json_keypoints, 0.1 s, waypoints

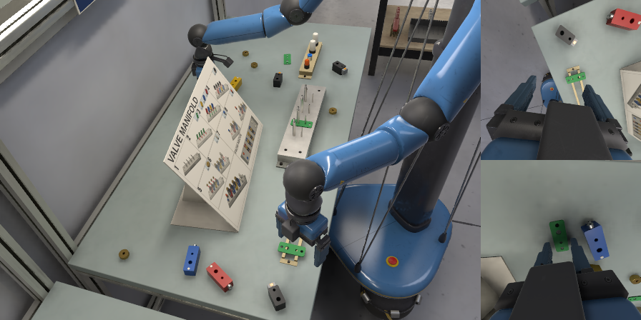R 516 -481 24, -1 1 -100, -52 -86 0, 39. L 597 276 140, 0 0 -100, 30 -96 0, 94. Base. Camera 866 688 953, -24 -64 -73, -90 43 -9
{"right": {"points": [516.7, -481.4, 144.0, 531.1, -455.6, 24.0, 500.9, -505.9, 23.9]}, "left": {"points": [597.3, 276.6, 259.6, 614.1, 222.0, 139.6, 580.3, 330.9, 139.5]}, "base": [0.0, 0.0, 0.000]}

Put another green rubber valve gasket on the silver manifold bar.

{"right": {"points": [515.5, -481.2, 132.9, 520.2, -472.1, 13.0, 509.9, -489.3, 12.9]}, "left": {"points": [597.3, 275.8, 259.9, 613.9, 221.8, 139.7, 580.8, 330.9, 140.2]}, "base": [-0.2, 0.7, 0.000]}
